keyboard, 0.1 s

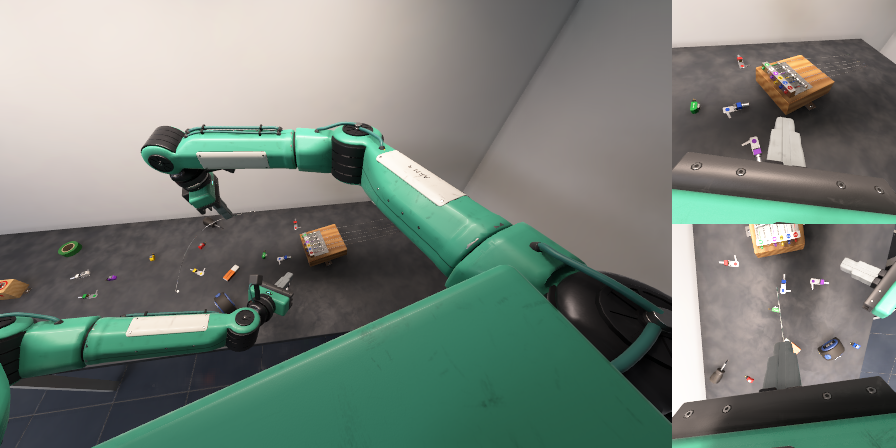R -297 464 403, 16 99 6, 37 -1 -93, 0. L -145 646 301, 31 47 83, 93 0 -36, 0. Base. Head -22 51. Camera 760, 0 78 62, 100 0 0

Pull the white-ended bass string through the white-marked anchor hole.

R> d1
